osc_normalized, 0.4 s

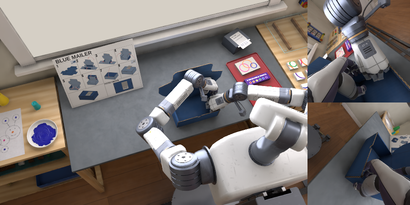R 441 -104 30, 23 -15 -96, -1 99 -16, 3, tips 16 37 124, 24 54 123, 2 56 121, -13 59 120, -27 63 109. L 502 -71 92, 2 1 -100, -6 100 1, 35, tips 15 -21 124, 21 -71 125, 4 -72 124, -12 -74 122, -27 -76 109. Base. Camera -97 369 1349, 44 -11 -89, -24 -97 0

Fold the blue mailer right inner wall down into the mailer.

[-0.001, 0.000, -0.065, 0.000, 0.000, 0.000, 1.00, 0.000, 0.000, 0.000, 0.000, 0.000, 0.000, 0.000, 0.000, 0.000, 0.000, 0.000, 0.000, 0.000, 0.000, 0.000, -0.002, 0.014, -0.066, 0.000, 0.000, 0.000, 0.21, 0.000, 0.000, 0.000, 0.003, -0.008, -0.002, -0.007, -0.011, 0.009, 0.000, 0.000, 0.000, 0.000, 0.000, 0.000, 0.000, 0.000, 0.000]
